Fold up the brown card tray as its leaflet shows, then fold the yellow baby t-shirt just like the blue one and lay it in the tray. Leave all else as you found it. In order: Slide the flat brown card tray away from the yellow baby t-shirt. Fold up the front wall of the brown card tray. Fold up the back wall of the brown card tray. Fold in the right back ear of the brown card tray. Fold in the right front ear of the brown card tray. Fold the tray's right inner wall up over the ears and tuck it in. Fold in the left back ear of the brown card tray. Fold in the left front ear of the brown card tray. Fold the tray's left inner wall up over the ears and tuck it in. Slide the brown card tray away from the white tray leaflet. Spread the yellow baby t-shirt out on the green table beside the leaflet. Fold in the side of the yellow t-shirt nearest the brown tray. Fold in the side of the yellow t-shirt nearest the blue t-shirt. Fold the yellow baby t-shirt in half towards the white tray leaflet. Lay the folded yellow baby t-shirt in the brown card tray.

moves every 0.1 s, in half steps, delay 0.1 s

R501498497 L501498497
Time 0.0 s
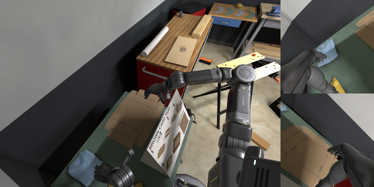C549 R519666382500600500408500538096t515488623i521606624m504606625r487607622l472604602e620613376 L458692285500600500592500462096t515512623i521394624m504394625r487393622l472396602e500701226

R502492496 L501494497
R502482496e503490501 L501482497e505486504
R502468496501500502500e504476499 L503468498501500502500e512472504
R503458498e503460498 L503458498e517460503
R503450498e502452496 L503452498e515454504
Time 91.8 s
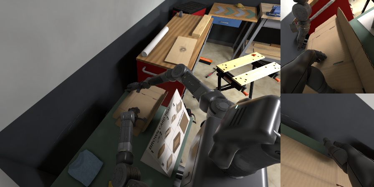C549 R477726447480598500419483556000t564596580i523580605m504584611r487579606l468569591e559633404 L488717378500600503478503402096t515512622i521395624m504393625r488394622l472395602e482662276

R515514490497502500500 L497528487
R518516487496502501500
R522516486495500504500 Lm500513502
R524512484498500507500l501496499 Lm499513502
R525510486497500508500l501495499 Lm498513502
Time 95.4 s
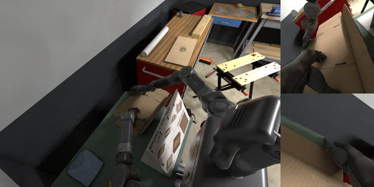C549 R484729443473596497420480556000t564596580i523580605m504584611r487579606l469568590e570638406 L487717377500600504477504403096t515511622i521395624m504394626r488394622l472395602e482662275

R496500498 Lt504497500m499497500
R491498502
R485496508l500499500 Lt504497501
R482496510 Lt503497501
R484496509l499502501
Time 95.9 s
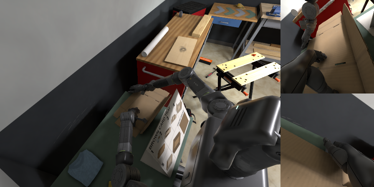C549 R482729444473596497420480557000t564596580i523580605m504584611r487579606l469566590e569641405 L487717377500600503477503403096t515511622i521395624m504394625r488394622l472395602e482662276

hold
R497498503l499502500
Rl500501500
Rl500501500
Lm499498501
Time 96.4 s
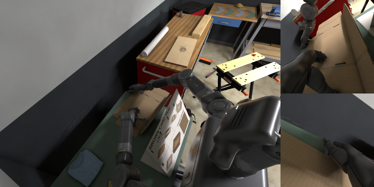C549 R481729445473596497420480557000t564596580i523580605m504584611r487579606l468569591e569643404 L487717377500600503478503403096t515511622i521395624m504394625r488394622l472395602e482662276

hold
hold
hold
hold
R497500500 Lm499498501
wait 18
R499500498498502501500
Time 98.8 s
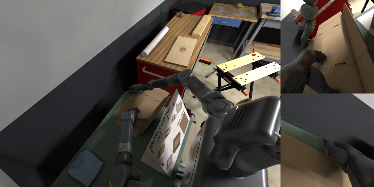C549 R481729445473596497420480557000t564596580i523580605m504584611r487579606l468569591e569643404 L487717377500600503478503403096t515511622i521395624m504394625r488394622l472395602e482662276

R502502496496504501500
R505504493493506501500
R506504492491508502500
R505504490491510502500
R505506490493510504500
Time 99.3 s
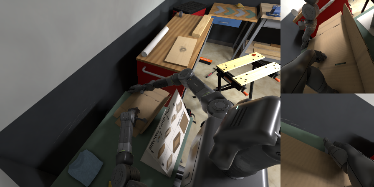C549 R482730444471595493424482563000t564596580i523580605m504584611r487579606l468569591e569640405 L487717377500600503478503403096t515511622i521395624m504394625r488394622l472395602e482662276

R503504492493506504500
R509504492
R510500494
R506498492501498502500
R506500492
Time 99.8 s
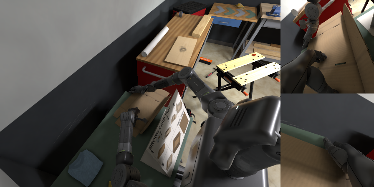C549 R484730442469594490426482565000t564596580i523580605m504584611r487579606l468569591e570639405 L487717377500600503478503403096t515511622i521395624m504394625r488394622l472395602e482662276

R509500492501498502500
R509498492501496502500
R509500492
R499498498500500500500
R494500502500500500500
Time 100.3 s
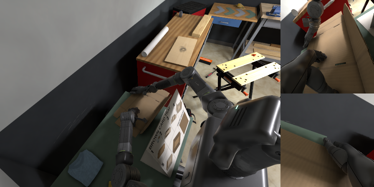C549 R486730441468594490425481563000t564596580i523580605m504584611r487579606l468570591e573639406 L487717377500600503477503403096t515511622i521395624m504394625r488394622l472395602e482662276

R496500501l501498500
Rl500499500
hold
hold
Lm498498500
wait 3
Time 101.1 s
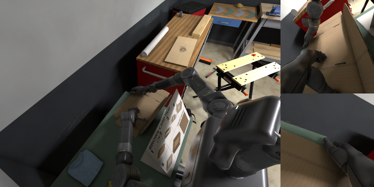C549 R486730441468594491425481563000t564596580i523580605m504584611r487579606l468568591e573640405 L487717377500600503477503403096t515511622i521395624m504393625r488394622l472395602e482662276

hold
R497502497500494500500e523532490
R502500499500490497500l500500499e536550487
R510498502502490496500 Lt504498500
R508494503505488496500 Lm498499501
R504496499503484495500l500500501
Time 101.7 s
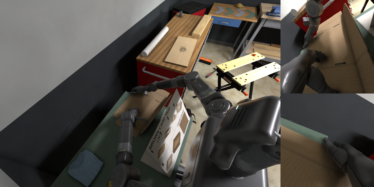C549 R487730441471595489420482557000t564596580i523580605m504584611r487579606l468568590e579648403 L487717377500600503477503403096t515511622i521395624m504393625r488394622l472395602e482662276

R507498499503482495500
R507496499502480496500
R507498499502480496500 Lm498499502
R506498500503482495500
R506496500503482495500 Lm498500502
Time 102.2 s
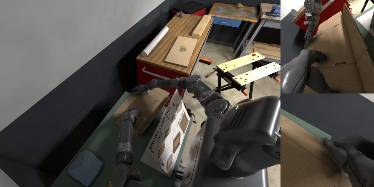C549 R490730441478597487410485541000t564596580i523581605m504584611r487579606l468568592e580652402 L487717377500600503477503403096t515511622i521395624m504393625r488394622l472395602e482662276

R507496499503482495500l500500499
R506500498503486495500
hold
Ri500497500 Lm498499500
R502500496500498500500
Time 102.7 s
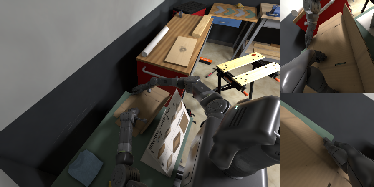C549 R491729441482598487406487533000t564596580i523583605m504584611r487579606l468568591e579652402 L487717377500600504477504403096t515511622i521395624m504394626r488394622l472395602e482663275

Ri501496500
Rl500500501
Ri501495500
hold
Ri501495499
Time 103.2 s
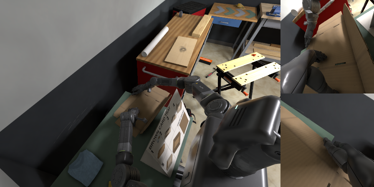C549 R491729441482597487406487533000t564596580i523581605m504584611r487579606l468568592e579653401 L487717377500600503477503403096t515511622i521395624m504393625r488394622l472395602e482662276

Ri501495499 Lm498500501
hold
hold
Ri501495500
hold
Lm497500501
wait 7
Ri500497499
hold
hold
hold
Ri501497500
hold
R502498496501498502500
R502488496503498503500 Lm497501502
R500482494505496503500
R500478494505496503500
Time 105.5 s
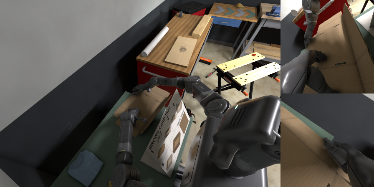C549 R491728442482597487406486532000t564596580i523580605m504584611r487579606l468568592e580652402 L487717377500600503477503403096t515511622i521395624m504393625r488394622l472395602e482662275

R499476493504496505500l500500499
R499472493507492505500i501497500
R501470492507490505500 Lm496500501
R501468489507490505500
R501472489507490505500
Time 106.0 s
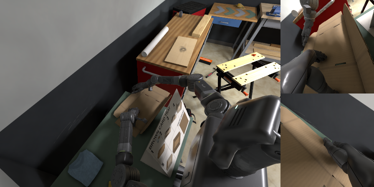C549 R491722441480597490405483527000t564596580i523579605m504584611r487579606l468568591e584649403 L488717377500600504477504403096t515511622i521395624m504394626r488394622l472395602e482663275

R500478484508488503500
R498482483505486503500i501499500 Lt504497501
R498482483504486502500i501500500
R498484480504486502500 Lm497500500
R497482479504486502500
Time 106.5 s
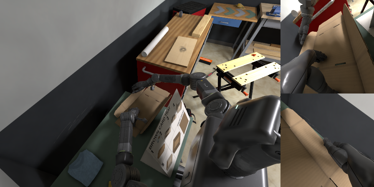C549 R491717439479598493403480516000t564596580i523580606m504584611r487579606l468568591e587647404 L488717377500600504477504403096t515512622i521395624m504394626r488394622l472395602e482663275

R497486481504488502500i501499499
R498490489 Lm497499501
Ri501499498
hold
hold
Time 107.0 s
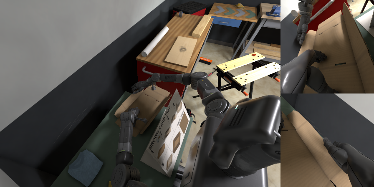C549 R491715437479598494403480510000t564596580i523580605m504584611r487579606l468568591e588647404 L488717377500600504477503403096t515511622i521395624m504394625r488394622l472395602e482663275

hold
hold
hold
Lm497499502
hold
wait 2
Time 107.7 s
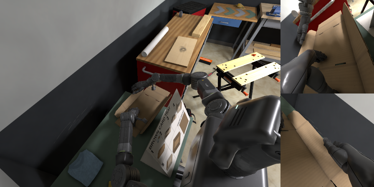C549 R491715437479598494403480510000t564596580i523581605m504584611r487579606l468568591e588647404 L488717377500600504477504403096t515511622i521395624m504394626r488394622l472395602e482663275

hold
Lm498499501
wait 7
Lm497498500
hold
Ri501498499
hold
hold
hold
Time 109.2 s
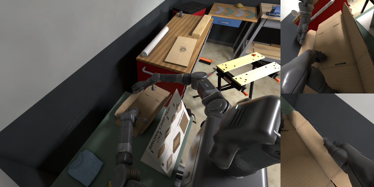C549 R491715437479598494403479510000t564596580i523580605m504584611r487579606l468568591e588647404 L488717377500600504477504403096t515511622i521395624m504394625r488394622l472395602e482663275

hold
R497492487503492500500 Lm497499501
R497486481504486499500
R499484477503484497500i500499499
R500484479503484497500
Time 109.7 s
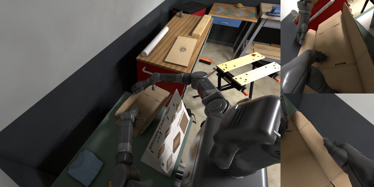C549 R491714434480598494402481502000t564596580i523580605m504584611r487579606l468568591e588646404 L488717377500600503477503403096t515511622i521395624m504393625r488394622l472395602e482662275

R500486479504484499500
R500486479504484499500
R506490476504482499500
R511494479506480500500
R517496480506478500500
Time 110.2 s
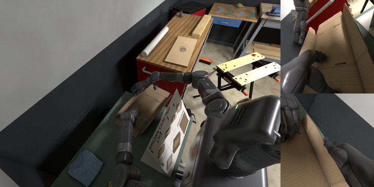C549 R493711430482598496403482487000t564596580i523580604m504584611r487579606l468568591e589645404 L488717377500600503477503403096t515511622i521395624m504393625r488394622l472395602e482662276

R517498480503478500500i501499499 Lm497499502
R515504481503478500500
R517510485500478500500
R518512487499478498500
R516512488499478498500i501498500 L496528493
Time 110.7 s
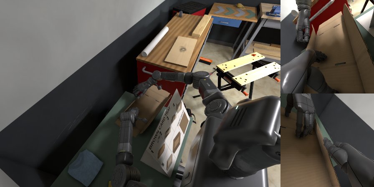C549 R497712427483598494407482468000t564596580i523581604m504584611r487579606l468568591e590646404 L488717377500600504477504403096t515511622i521395624m504393626r488394622l472395602e482662275

R511508491500486500500 Lm497499500
R505506496
hold
Ri501498501
hold
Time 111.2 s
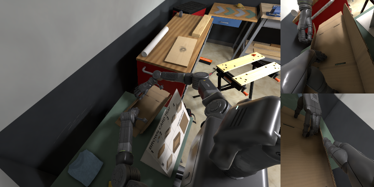C549 R498713426482598493409481462000t564596580i524581604m504584611r487579606l468568591e590647403 L488717377500600503477503403096t515511622i521395624m504393625r488394622l472395602e482662276

hold
Ri500498500
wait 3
Lm497500500
Ri499498500
hold
Lm497500501
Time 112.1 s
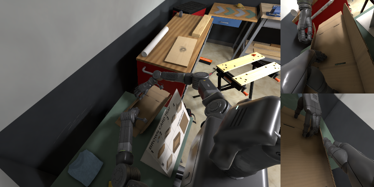C549 R499713426483598493409481462000t564596580i523580605m504584611r487579606l468568591e590647403 L488717377500600503477503403096t515511622i521395624m504393625r488394622l472395602e482662276

hold
hold
Lm497501502
hold
hold
Ri501498500
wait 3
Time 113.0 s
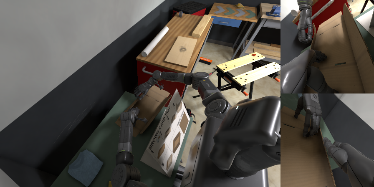C549 R499713426483598493409481462000t564596580i523580605m504584611r487579606l468568591e590647403 L488717377500600503477503403096t515511622i521395624m504393625r488394622l472395602e482662276

Ri500499500
Lm498501501
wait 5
R500504497
R502506499
R503508497
R504508499
R504508499
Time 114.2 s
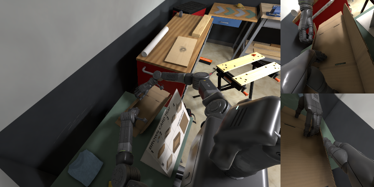C549 R499714425483598493409481462000t564596580i523581605m504584611r487579606l468568591e590647403 L488717377500600503477503403096t515511622i521395624m504393625r488394622l472395602e482662276

R504508499
R504510499
R497500500
R496498501i501497501
hold
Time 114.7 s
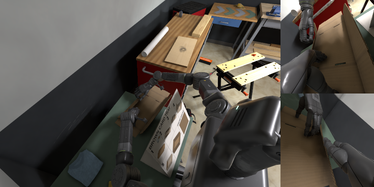C549 R499714426483598493409481462000t564596580i523581605m504584611r487579606l468568591e590647403 L488717377500600503477503403096t515511622i521395624m504393625r488394622l472395602e482662276

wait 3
Ri500498500
hold
R497502500
R488496511
R477488520
R475486520502508499500i499498500
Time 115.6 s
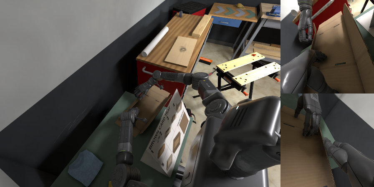C549 R497712428483598493409481462000t564596580i523580605m504584611r487579606l468568591e587647403 L488717377500600503477503403096t515511622i521395624m504393625r488394622l472395602e482662276

R479490516500516497500 Lm498502501
R483492515500520497500
R483492515502520499500i500500499
R482492516500520500500
R481494514497522500500
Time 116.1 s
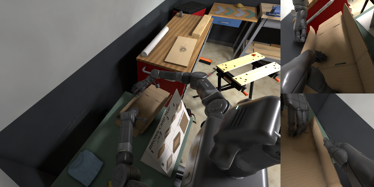C549 R493710432483599496404483478000t564596580i523579604m504584611r487579606l468568591e586646404 L488717377500600503477503403096t515511622i521395624m504394625r488394622l472395602e482662276

R481498514496522498500
R481496514496520498500i500501501
R486486515
R495474512500504500500
R501466513
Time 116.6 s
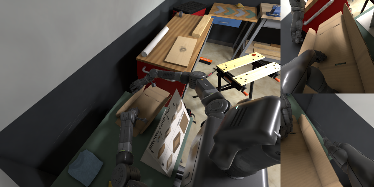C549 R490707436484599496402483492000t564596580i523580605m504584611r487579606l468568591e585645404 L488717377500600503477503403096t515511622i521395624m504394625r488394622l472395602e482662276

R502464511
R502464511
R499466511
R498480507
R500494503
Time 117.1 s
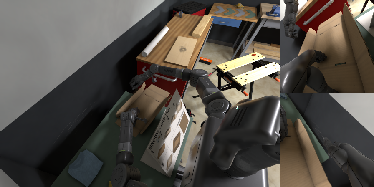C549 R490699439484599496402483492000t564596580i523580605m504584611r487579606l468568591e585642405 L488717377500600503477503403096t515511622i521395624m504394625r488394622l472395602e482662276

hold
hold
hold
Lm498502502
R496500498
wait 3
